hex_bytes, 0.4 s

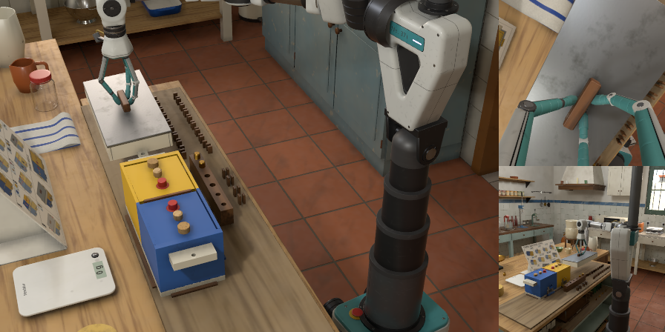R -377 1030 1812, 0 100 0, 94 0 35, 25, tips 0 -14 202, 16 13 199, -16 13 200. Base. Camera 1212, -1 57 82, 100 2 0

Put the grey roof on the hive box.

4678084B6800800800F18800800800800800800800800800800800800
